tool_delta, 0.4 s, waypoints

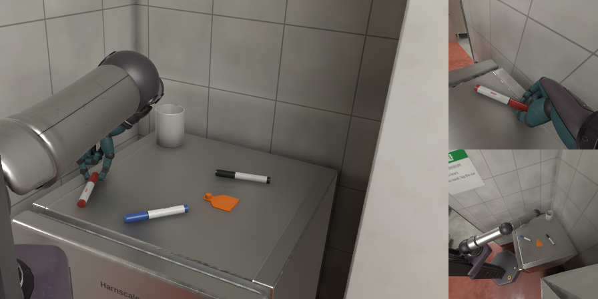R -273 526 967, 0 95 -31, -100 0 0, 8, tips 15 30 125, 15 63 126, 7 43 74, -10 40 66, -21 39 60. Camera 543, 2 42 91, 100 -6 0

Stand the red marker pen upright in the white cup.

R500492446499487503492t501512496i502488496m500500495r500500495l501501495
